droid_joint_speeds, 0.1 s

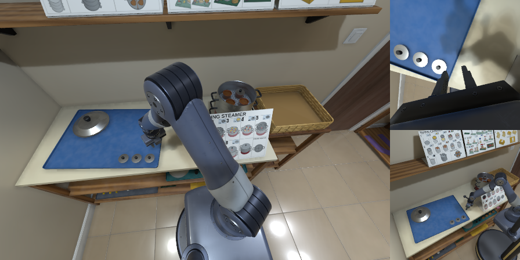R joints -41 49 90 -3 32 10, 436 317 903, 14 9 -99, 54 -84 0, 34. Torso joints 577. Base. Head -6 54. Camera 13 147 1592, 58 -6 -81, -10 -99 0

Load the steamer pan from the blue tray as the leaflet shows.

[-0.31, 0.33, -0.22, -0.01, -0.06, 0.11, 0.69, 0.000, 0.000, 0.000, 0.00, 0.00, 0.00]
